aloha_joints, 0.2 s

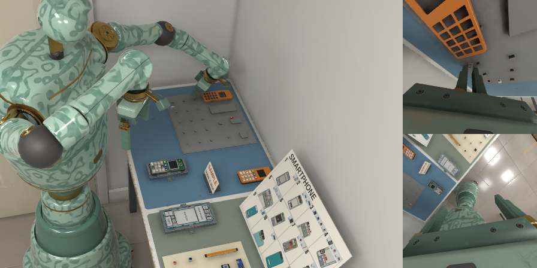R joints 138 36 -95 108 -93 123 -149, 348 -138 510, 0 0 -100, 0 -100 0, 110. L joints 55 65 -87 48 119 -98 9, 280 634 29, -49 3 -87, -7 -100 0, 11. Torso joints 393. Base. Camera 761 -1052 1465, -18 70 -69, 95 31 7
[0.955, 1.140, -1.519, 0.838, 2.080, -1.703, 0.153, 0.10, 2.406, 0.628, -1.656, 1.885, -1.615, 2.141, -2.599, 1.00, 0.393, 0.000, 0.000, 0.000]

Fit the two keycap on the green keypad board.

[0.941, 1.133, -1.517, 0.827, 2.076, -1.685, 0.141, 0.10, 2.406, 0.628, -1.656, 1.885, -1.615, 2.141, -2.599, 1.00, 0.393, 0.000, 0.000, 0.000]
